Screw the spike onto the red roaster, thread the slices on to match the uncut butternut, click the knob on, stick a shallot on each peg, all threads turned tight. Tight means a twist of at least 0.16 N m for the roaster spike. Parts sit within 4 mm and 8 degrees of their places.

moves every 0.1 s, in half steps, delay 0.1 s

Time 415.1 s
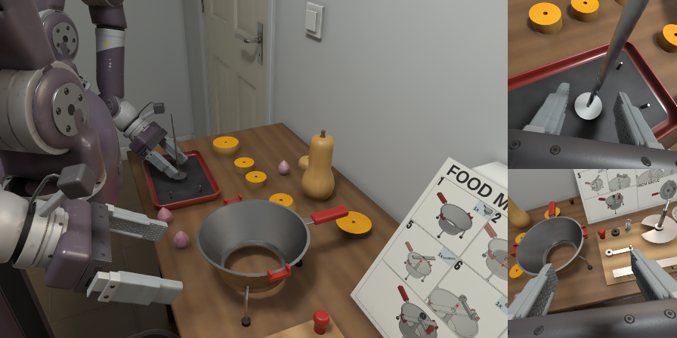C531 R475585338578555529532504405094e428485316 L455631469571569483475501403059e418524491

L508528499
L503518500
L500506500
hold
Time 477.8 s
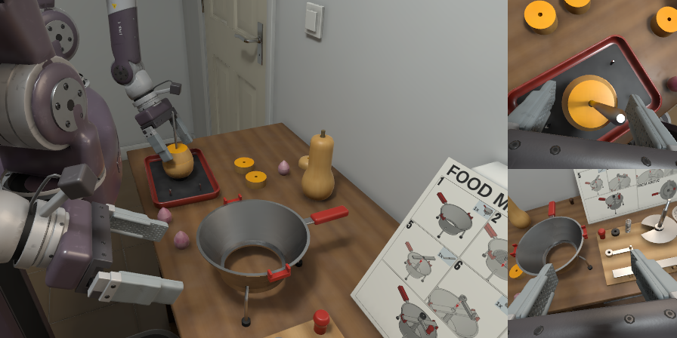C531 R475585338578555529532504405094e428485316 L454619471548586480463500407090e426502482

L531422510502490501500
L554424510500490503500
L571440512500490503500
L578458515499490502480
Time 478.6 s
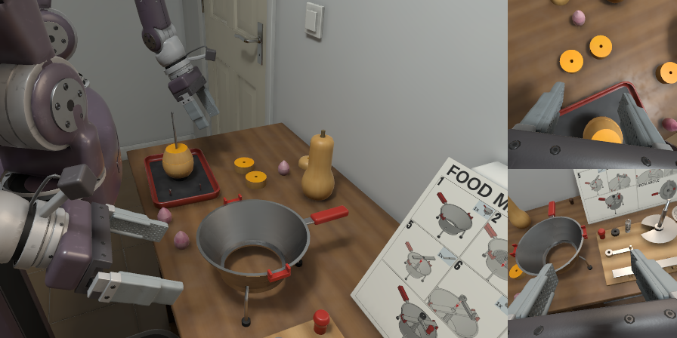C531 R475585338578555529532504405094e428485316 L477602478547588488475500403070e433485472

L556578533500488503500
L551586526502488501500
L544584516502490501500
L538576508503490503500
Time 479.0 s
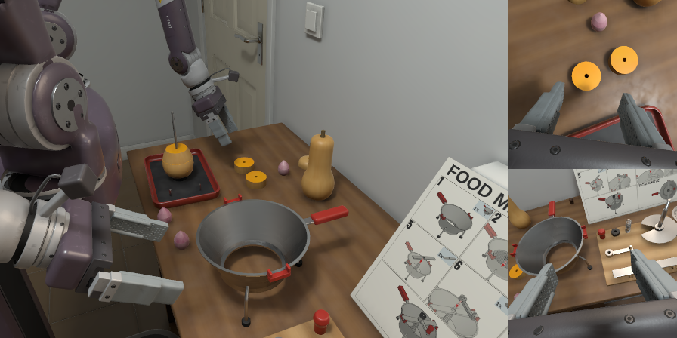C531 R475585338578555529532504405094e428485316 L489619484546589491483499402070e445499477

L529558503
L518538500503494500500
L507518501
hold
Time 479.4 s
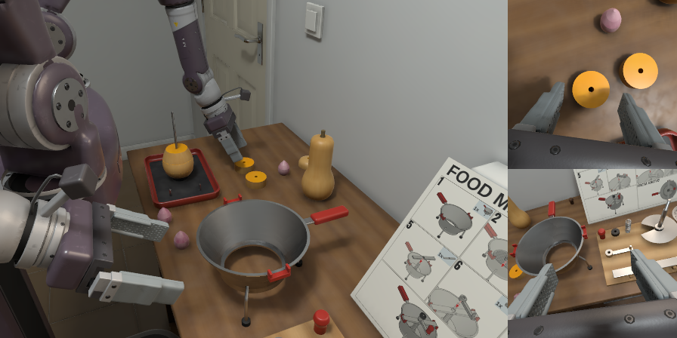C531 R476586338578555529532504405094e428485316 L495630485545589494487500401070e451512477

L500500500500500500500
L500498500
hold
L500500500
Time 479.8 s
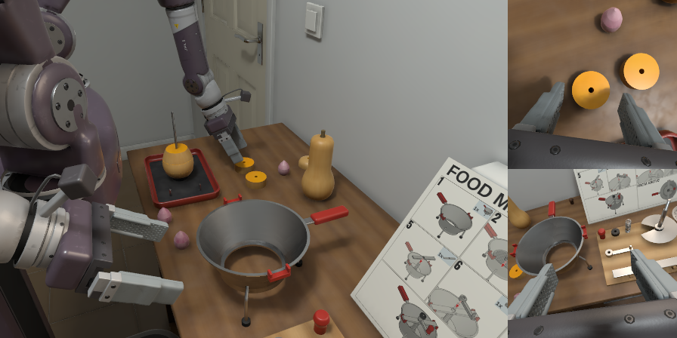C531 R475586338578555529532504405094e428485316 L495630485545589495487500401070e451513477

L506508499
L513518500
L514530501
L513536500
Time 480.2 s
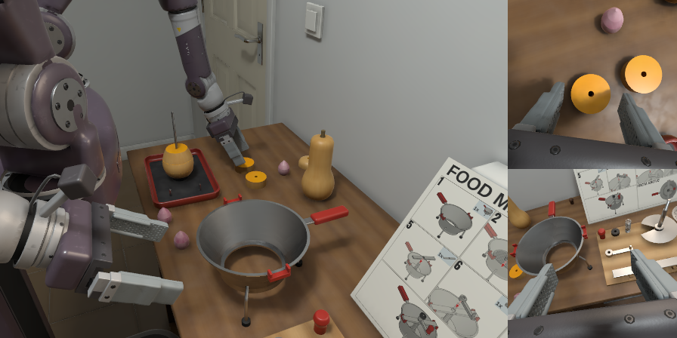C531 R475586338578555529532504405094e428485316 L496633485545589495487500401070e453514477

L506536499
L500528500
L497514500
hold
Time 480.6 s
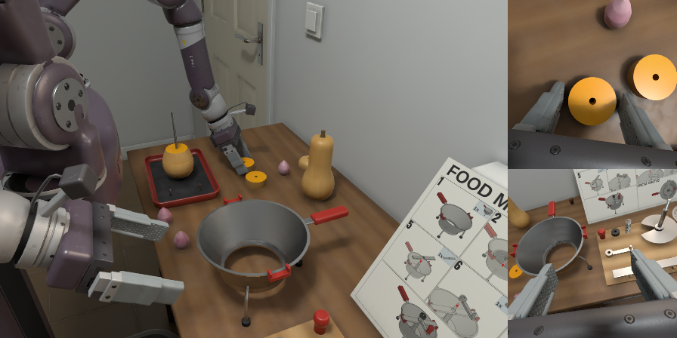C531 R476586338578555529532504405094e428485316 L498640485545589494487500401070e455522478

hold
L500498500500500500497
hold
L500500500500500500497
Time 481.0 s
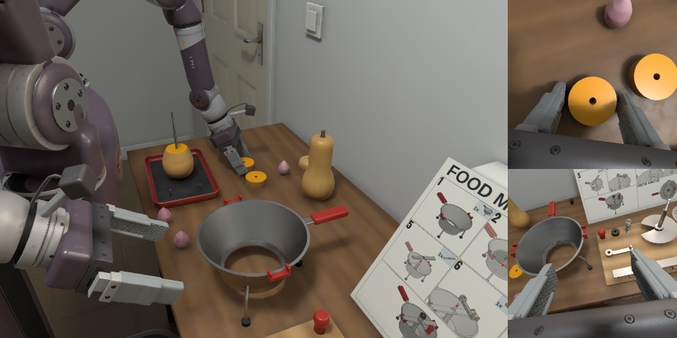C531 R475586338578555529532504405094e428485316 L498640485545589495487500401067e455522478

hold
L500500500498500499497
hold
L497498500500500500497
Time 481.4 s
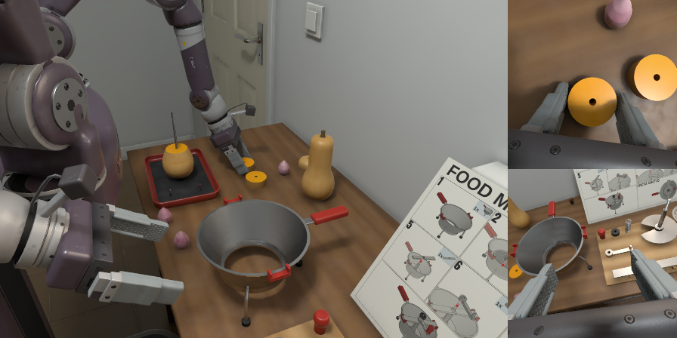C531 R475586338578555529532504405094e428485316 L498640485545589494487500401061e455522478

hold
L497498500500500500497
L500500500
L500500500500500500497
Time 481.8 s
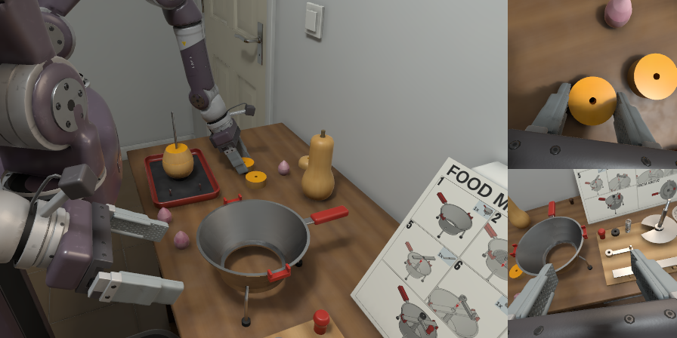C531 R475586338578555529532504405094e428485316 L498640485545589494487500401056e455522478

hold
hold
L500500500500500500497
hold
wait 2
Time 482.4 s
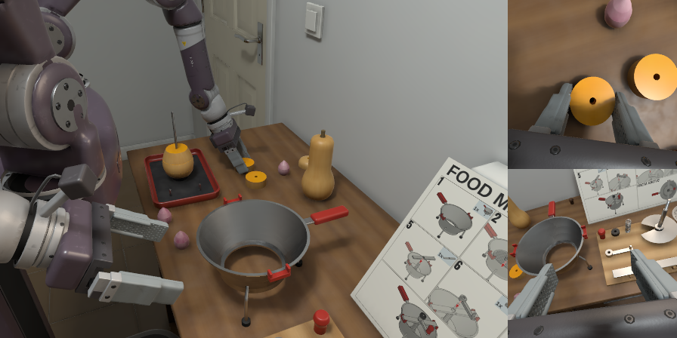C531 R475586338578555529532504405094e428485316 L498640485545589494487500401051e455522478

L500498500500500500497
L499498502500500500496
L499498502500500500509
L500500500500500500497
L498500499500500500496
L498500499500500500509
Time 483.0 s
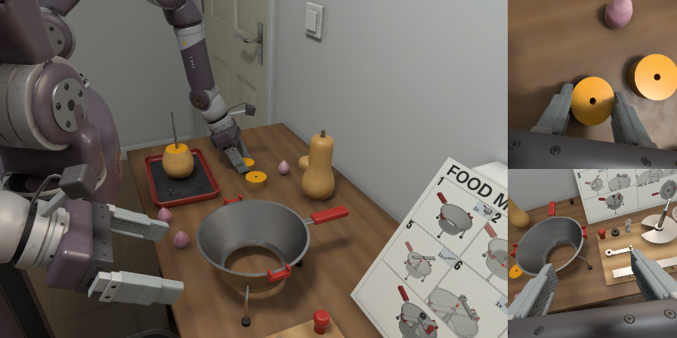C531 R475586338578555529532504405094e428485316 L498640485545589494487500401050e455522478

L500500500500500500497
hold
hold
L497498500500500500496
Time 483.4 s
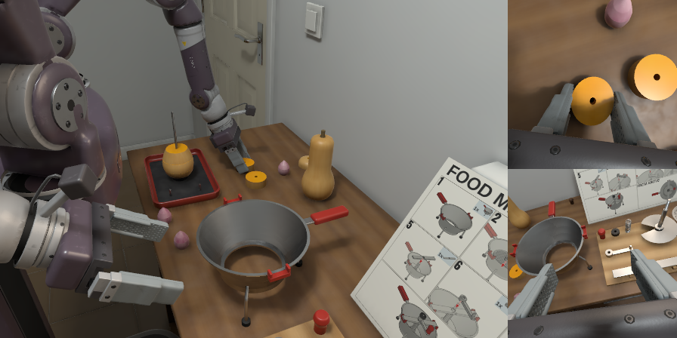C531 R475586338578555529532504405094e428485316 L498640485545589494487500401048e455522478

L497498500500500500509
hold
hold
hold
hold
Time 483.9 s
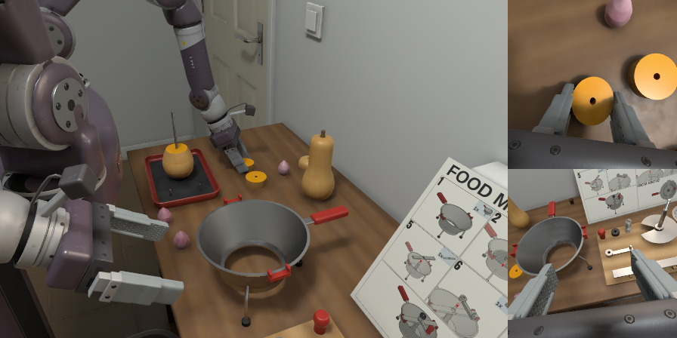C531 R475586338578555529532504405094e428485316 L498640485545589494487500401048e455522478

hold
L500498500500500500496
L500498500500500500509
hold
L497500500500500500497
L497500500500500500509
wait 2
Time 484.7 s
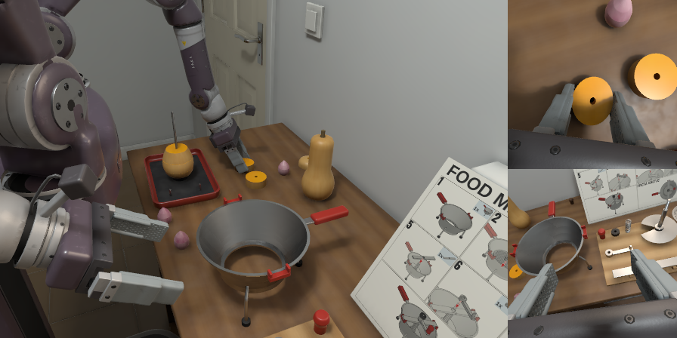C531 R475586338578555529532504405094e428485316 L498640485545589494487500401047e455522478

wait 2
L497488500
L494474498
L488452495500502500500
L478436492500504500500
L466420490500506500500
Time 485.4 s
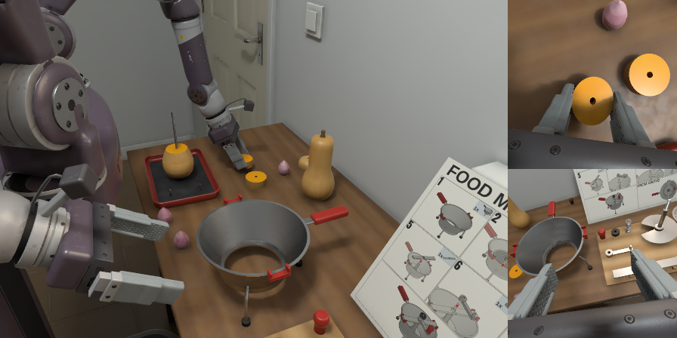C531 R476586338578555529532504405094e428485316 L496635484545589494487500401047e453517477

L455408489498508499500
L449400486498510499500
L446398487499512502500
L445400488499512502500
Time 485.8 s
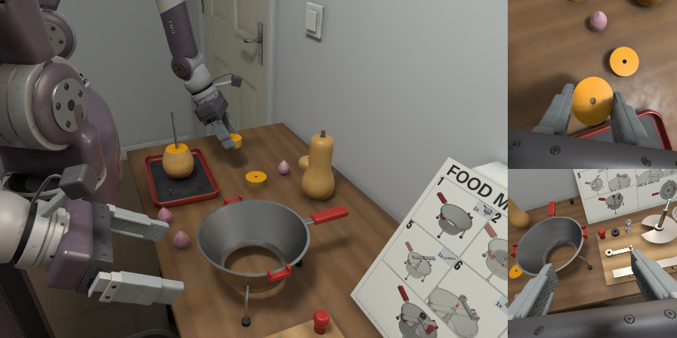C531 R475586338578555529532504405094e428485316 L488616482545589492482501402047e444499475

L442402489499512502500
L438404488499510502500
L433410487499510502500
L430426484499510502500
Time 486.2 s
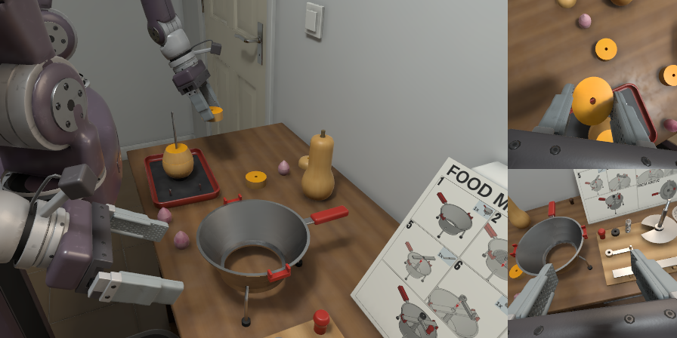C531 R475586338578555529532504405094e428485316 L476596479544589489474501403047e431480470

L427442481499510502500
L422464475499510502500
L418482471500510500500
L422500469500508500500
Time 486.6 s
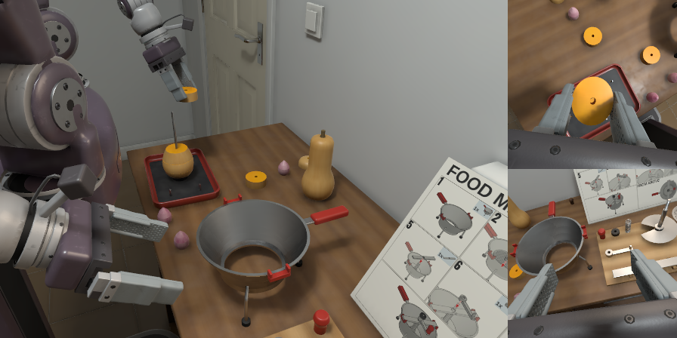C531 R475585338578555529532504405094e428485316 L460583475543589486468501405047e417469463

L430510471499506502500
L451514478499506502500e481504492
L467510486499504502500e488504495
L484506494e496502499
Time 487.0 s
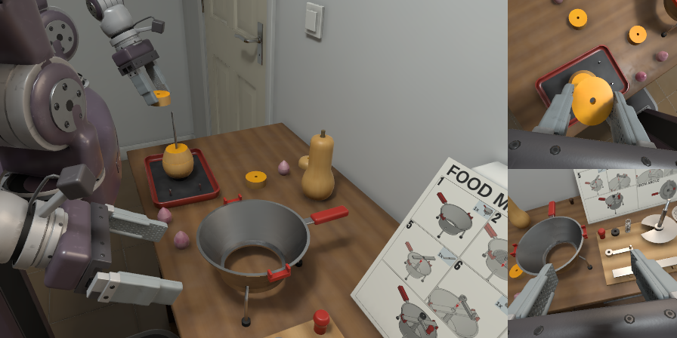C531 R475585337578555529532504405094e428485316 L446584470543589484463501407047e409468459

L496502499e500500500
Le502500501
hold
hold
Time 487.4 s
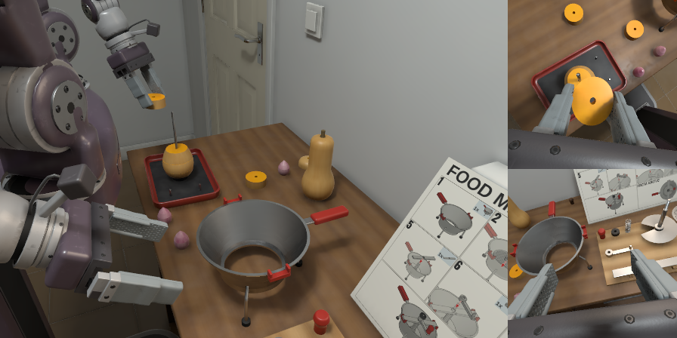C531 R475585338578555529532504405094e428485316 L444585469542589483462500407047e409468459

L510500503
L522500508
L536502509
L544504510
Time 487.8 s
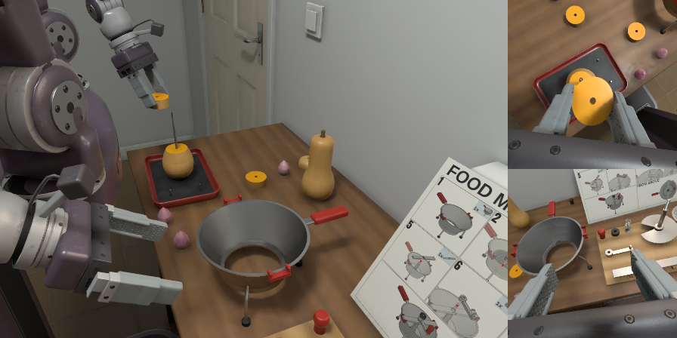C531 R475585338578555529532504405094e428485316 L447585469542589483462500407047e410469460

L536506509
L523508506
L510512503
L502516501
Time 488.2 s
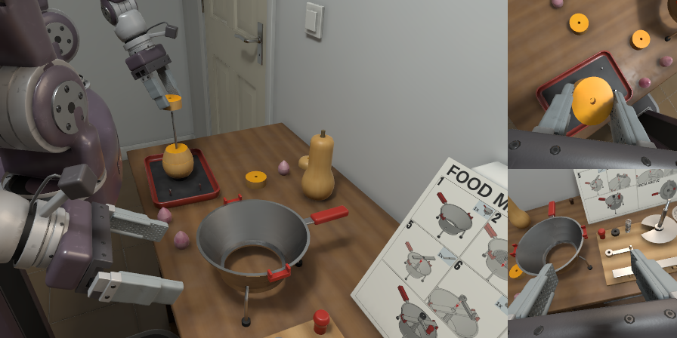C531 R475585338578555529532504405094e428485316 L454587471542589483462500407047e415470463

L499518502
L499518502
L500524500
L500530500
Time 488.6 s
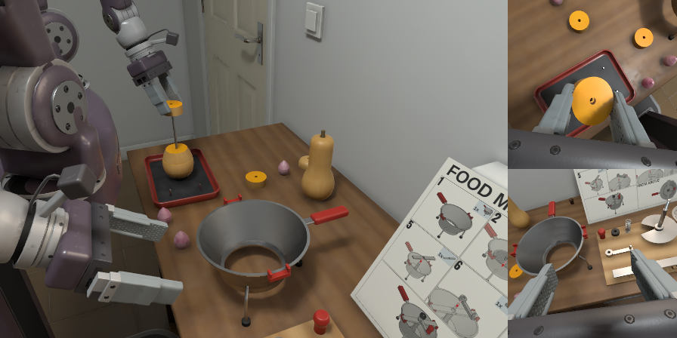C531 R475585338578555529532504405094e428485316 L454591471542589483463500407047e416473465

L500542500
L498552499
L498564499
L497570497
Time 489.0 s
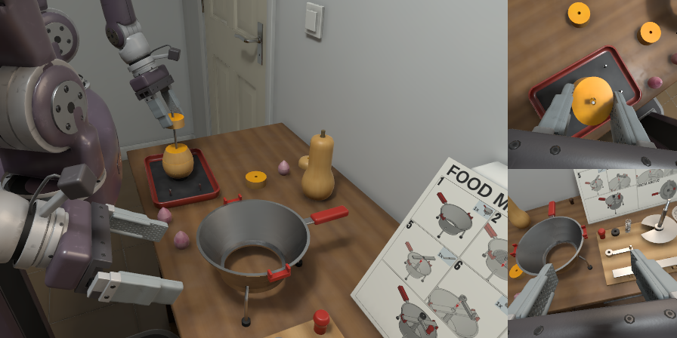C531 R475585338578555529532504405094e428485316 L454601471543589483463500407047e419481469

Re498500499 L497564497e523558529
L497552497
L498538496
L498526496499502502500
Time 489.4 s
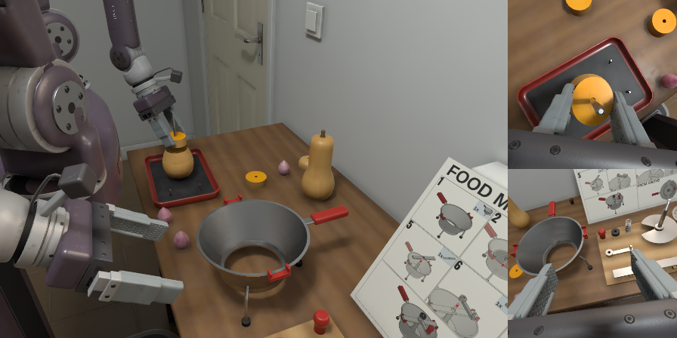C531 R475585338578555529532504405094e428485316 L454613471543589483463501407047e423492474

L497514497
hold
hold
hold
L498498496500500500523
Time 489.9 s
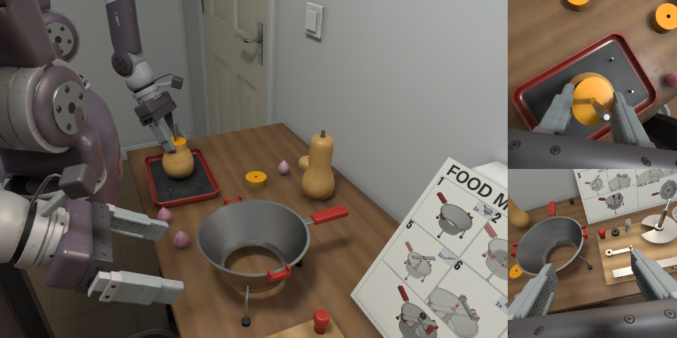C531 R475585338578555529532504405094e428485316 L454616471542589483462500407047e424496476

hold
hold
hold
L502500501
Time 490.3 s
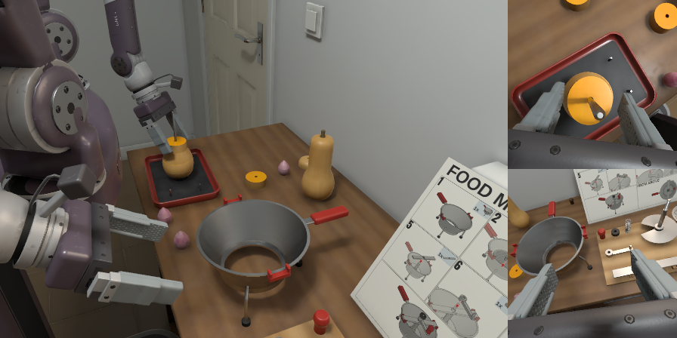C531 R475585338578555529532504405094e428485316 L453616471542589483462500407070e424496475

hold
hold
hold
L497484503
L501466506
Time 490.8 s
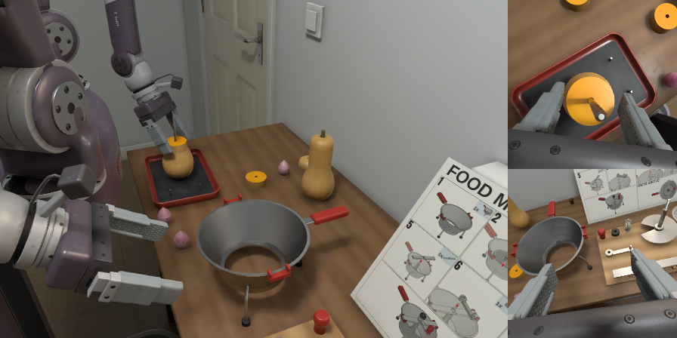C531 R475585338578555529532504405094e428485316 L454616471542589483462500407070e424496476

L519450505500496503500
L543442502500494503500
L571444499500492503500
L593456494500490503500
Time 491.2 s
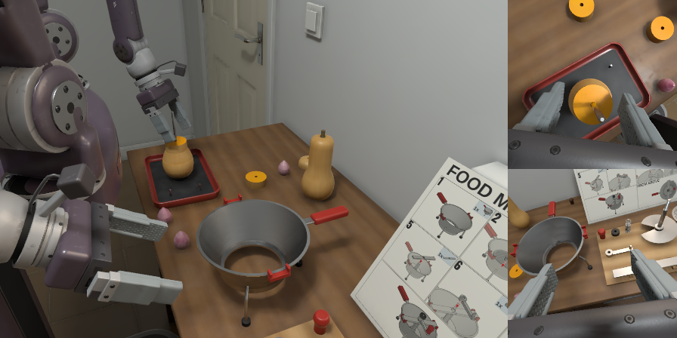C531 R475585338578555529532504405094e428485316 L457606472542590484464500407070e425487471

L600478492500490503500
L596502491500490503500
L586532490500488503500
L579558490500488503500
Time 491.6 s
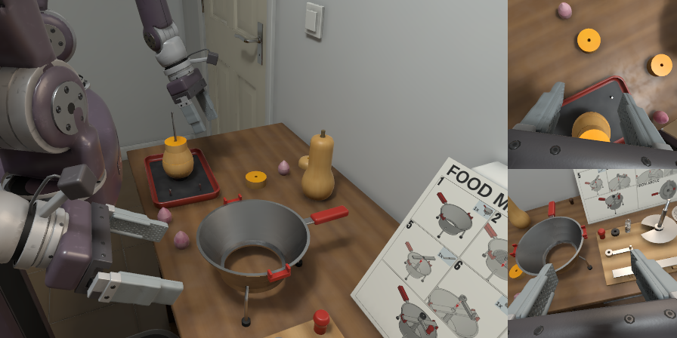C531 R475586338578555529532504405094e428485316 L474601470540591487470500405070e435484466

L574576489500488503500
L570584488502490501500
L564584488502490501500
L556580489502490501500
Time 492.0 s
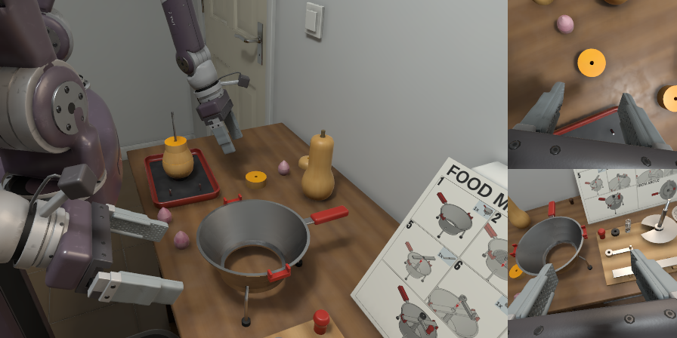C531 R475585338578555529532504405094e428485316 L493616467538592491479499402070e449498464

L540562492502492501500
L524542496502494501500
L510520500
hold
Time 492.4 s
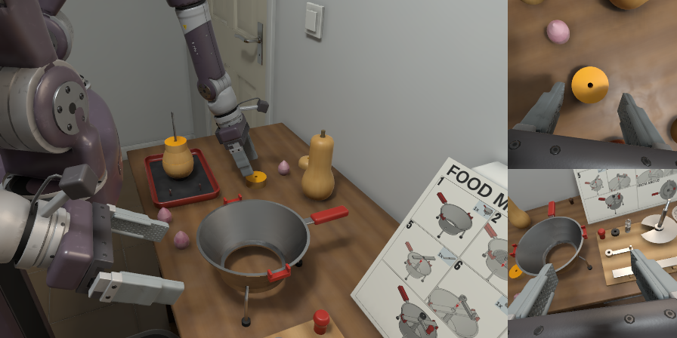C531 R476586338578555529532504405094e428485316 L502629465537593494485500401070e457511462

hold
hold
L500500500
hold
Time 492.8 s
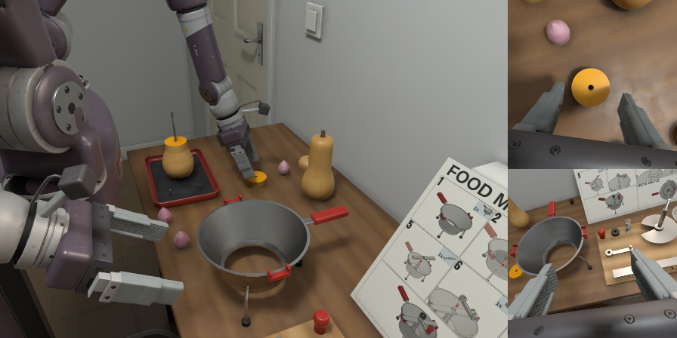C531 R475586338578555529532504405094e428485316 L502630465537593495485500401070e458512462

L503504500
L510512500
L514524501
L514534501
L510538500
